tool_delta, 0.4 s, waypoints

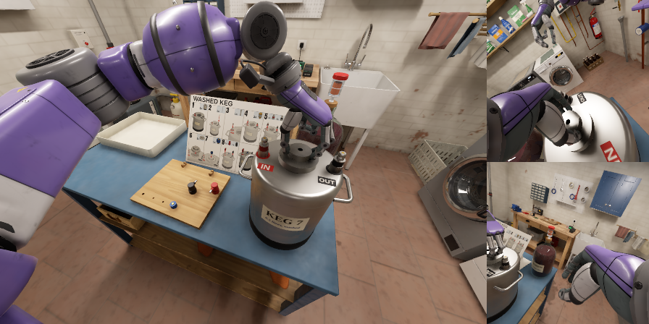R 405 130 138, -25 93 27, 21 -21 95, 20, tips 15 29 125, 24 64 125, 6 64 125, -10 40 66. L 125 222 282, 1 100 1, -96 0 27, 41, tips 20 -20 125, 24 -75 125, 6 -76 125, -10 -40 59. Base. Head 18 43. Camera 522, 0 68 74, 100 0 0

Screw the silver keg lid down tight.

R500500500500500500499t500500500i500500500m500500500r500500500 L500498496499501456509t497506500i500494500m500493500r500500501 B500500500
